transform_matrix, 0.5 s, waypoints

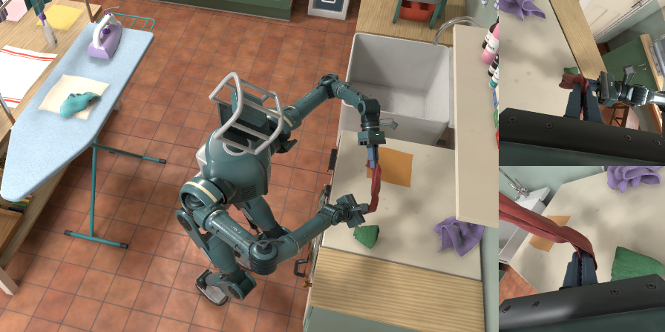R 482 180 955, 29 81 -52, 83 -48 -28, 4. L 436 276 1080, 57 -58 -59, -29 -81 52, 6. Base. Camera 739 -856 2458, -37 49 -79, 79 61 0
right matrix: 0.474 0.832 0.288 0.482 0.350 -0.478 0.806 0.180 0.808 -0.281 -0.517 0.955; gripper: 0.004
left matrix: 0.773 -0.286 0.565 0.436 0.124 -0.806 -0.578 0.276 0.622 0.517 -0.588 1.080; gripper: 0.006
base: 0.000 0.000 0.000

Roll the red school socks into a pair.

right matrix: 0.480 0.830 0.284 0.482 0.353 -0.479 0.804 0.180 0.803 -0.286 -0.523 0.954; gripper: 0.000
left matrix: 0.773 -0.286 0.566 0.435 0.125 -0.806 -0.578 0.276 0.622 0.518 -0.587 1.080; gripper: 0.007
